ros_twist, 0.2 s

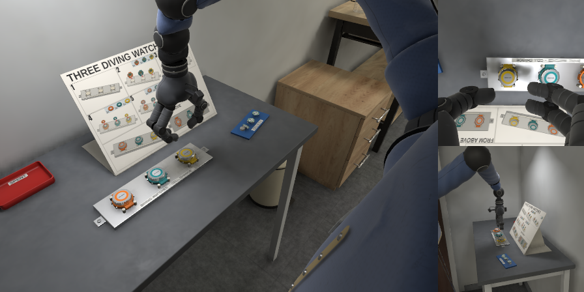R 631 -135 998, 0 0 -100, 5 100 0, 47, tips 0 -36 159, 15 34 160, -15 34 160. Base. Camera 109 281 1511, 51 -56 -65, -74 -68 0

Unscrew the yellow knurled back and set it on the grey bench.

twist: {linear: {x: -0.012, y: -0.022, z: -0.082}, angular: {x: 0.00, y: 0.00, z: -1.27}}
gripper: {position: 0.048}
thumb: {thumb_x: 0.000, thumb_y: 0.000, thumb_z: 0.000}
index: {index_x: 0.000, index_y: 0.000, index_z: 0.000}
middle: {middle_x: 0.000, middle_y: 0.000, middle_z: 0.000}
cmd_vel: {linear: {x: 0.000, y: 0.000}, angular: {z: 0.00}}
